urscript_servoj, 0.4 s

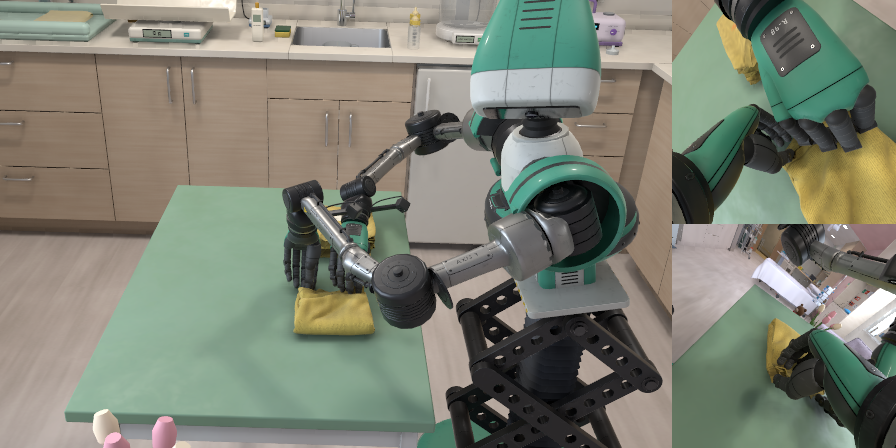R joints 67 56 -78 119 100 -36 -39, 397 -7 23, 1 34 -94, 11 93 34, 15, tips 15 32 124, 21 62 125, 4 63 125, -13 61 121, -28 64 109. L joints 78 19 -71 86 74 -84 -28, 497 -10 22, 1 36 -93, -1 93 36, 10, tips 15 -35 124, 21 -60 125, 4 -61 125, -12 -59 121, -28 -62 109. Torso joints 194. Base. Camera 439 1315 850, 0 -89 -46, -100 -2 3
servoj([1.1748, 0.9795, -1.3551, 2.0832, 1.7464, -0.6196, -0.6845]) # right
rq_move(215) # right
set_thumb([0.015, 0.032, 0.124]) # right
set_index([0.021, 0.062, 0.125]) # right
set_middle([0.004, 0.063, 0.125]) # right
set_ring([-0.013, 0.061, 0.121]) # right
set_little([-0.028, 0.064, 0.109]) # right
servoj([1.3531, 0.3382, -1.2387, 1.5020, 1.2982, -1.4676, -0.4909]) # left
rq_move(227) # left
set_thumb([0.015, -0.035, 0.124]) # left
set_index([0.021, -0.060, 0.125]) # left
set_middle([0.004, -0.061, 0.125]) # left
set_ring([-0.012, -0.059, 0.121]) # left
set_little([-0.028, -0.062, 0.109]) # left
set_torso([0.194])
set_base([0.000, 0.000, 0.0000])

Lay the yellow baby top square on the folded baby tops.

servoj([1.2434, 0.9842, -1.3755, 2.1096, 1.6543, -0.7014, -0.5616]) # right
rq_move(176) # right
set_thumb([0.014, 0.024, 0.124]) # right
set_index([0.021, 0.069, 0.125]) # right
set_middle([0.004, 0.069, 0.125]) # right
set_ring([-0.013, 0.070, 0.121]) # right
set_little([-0.028, 0.072, 0.109]) # right
servoj([1.3115, 0.3753, -1.1867, 1.5376, 1.3312, -1.4003, -0.5192]) # left
rq_move(188) # left
set_thumb([0.015, -0.027, 0.125]) # left
set_index([0.021, -0.067, 0.125]) # left
set_middle([0.004, -0.066, 0.126]) # left
set_ring([-0.012, -0.067, 0.121]) # left
set_little([-0.028, -0.069, 0.109]) # left
set_base([0.000, 0.000, 0.0002])
